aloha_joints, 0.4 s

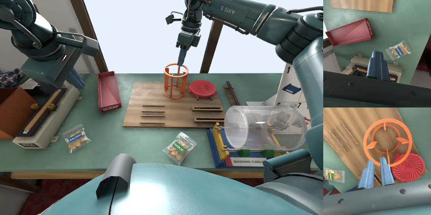R joints 99 37 -90 70 -80 92 -20, 572 -229 206, 3 13 -99, 80 -59 -6, 14. L joints 139 33 -123 115 -74 67 -44, 444 129 256, 34 1 -94, -85 43 -30, 0. Torso joints 353. Base. Head -15 48. Camera 105 -20 479, 65 -17 -74, -26 -97 0
[2.422, 0.581, -2.139, 2.011, -1.286, 1.169, -0.764, 0.00, 1.730, 0.649, -1.566, 1.216, -1.390, 1.611, -0.351, 0.13, 0.353, 0.000, 0.000, 0.000, -0.261, 0.839]

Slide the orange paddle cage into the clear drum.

[2.422, 0.582, -2.139, 2.011, -1.285, 1.169, -0.765, 0.00, 1.728, 0.290, -1.622, 0.702, -1.456, 1.680, -0.456, 0.13, 0.353, 0.000, 0.000, 0.000, -0.261, 0.839]
